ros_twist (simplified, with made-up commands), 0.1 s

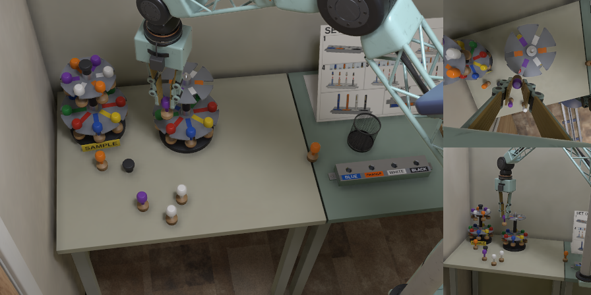R 593 697 1049, 0 0 -100, -40 -91 0, 28. Camera -424 761 2296, 55 -12 -82, -15 -99 5

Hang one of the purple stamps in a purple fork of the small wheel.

twist: {linear: {x: 0.073, y: -0.052, z: -0.003}, angular: {x: 0.00, y: 0.00, z: 0.00}}
gripper: {position: 0.026}
